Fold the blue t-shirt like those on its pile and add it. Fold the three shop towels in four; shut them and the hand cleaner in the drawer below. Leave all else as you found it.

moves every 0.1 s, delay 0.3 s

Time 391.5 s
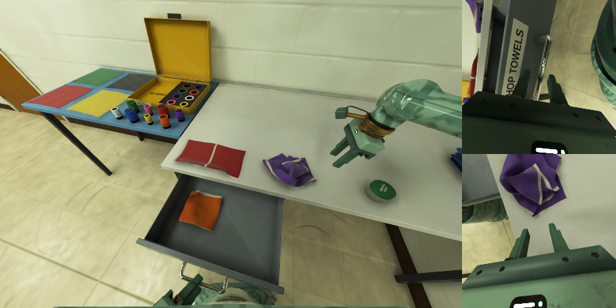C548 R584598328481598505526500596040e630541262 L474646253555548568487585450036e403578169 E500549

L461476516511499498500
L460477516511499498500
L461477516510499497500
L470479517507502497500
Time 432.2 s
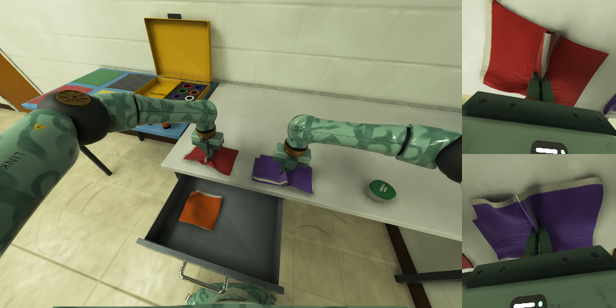C548 R550625334499600501596501472004e605551290 L479625353500600500596500472004e433541305 E500549

hold
L500502500
hold
R500501500
R500502500
hold
L500501500
hold
L500502500
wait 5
R500501500
hold
R500502500
L500501499
hold
L500502500
hold
hold
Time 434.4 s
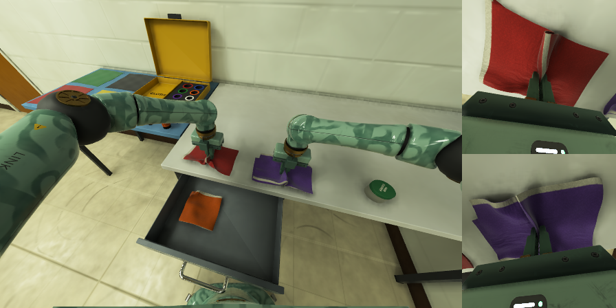C548 R550625334499600500596501472004e605551290 L479625353500600500596500472004e432541305 E500549

hold
hold
hold
hold
L500501500
hold
L500502500
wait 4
R500501500 L500501500
R500500500
L500500500
R500499499 L500499499
R500498499
R500498500 L499498500
hold
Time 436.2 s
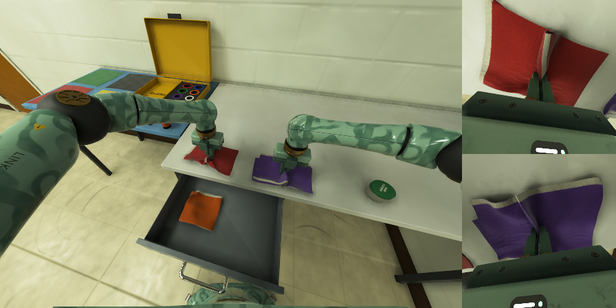C548 R550625334499600500596501472004e605551290 L479625352500600500596500472004e432541305 E500549

L500499500
hold
hold
R500497499 L500497499
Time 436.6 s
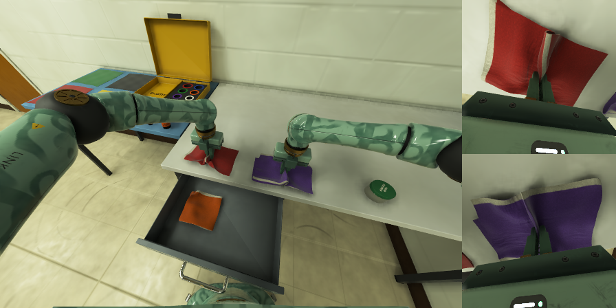C549 R550624334499600500596501472004e605550290 L479625353500600500596500472004e432541305 E500549

R500495499 L500495499
R500492499 L500491499
R500490499 L500489499
R500488499 L500488500
R500489500 L500489499
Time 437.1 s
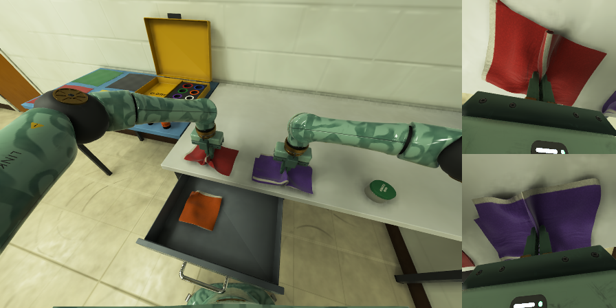C549 R550623334499600500596501472004e605550290 L479624352500600500596500472004e432540305 E500549

R500491500 L500491499
R500493499 L500493499
hold
hold
